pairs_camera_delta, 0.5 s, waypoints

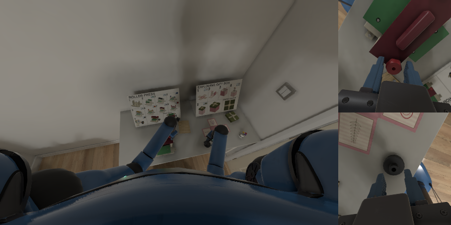R 319 231 878, 0 53 85, 67 63 -39, 38. L 8 175 847, 0 53 85, -68 -62 39, 40. Base. Camera 941, 0 -53 -85

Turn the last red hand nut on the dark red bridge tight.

R: position x=+0 y=+0 z=+0 | L: position x=+0 y=+0 z=-1 rotation rx=+0.0 ry=+3.1 rz=+4.9 grip=-40
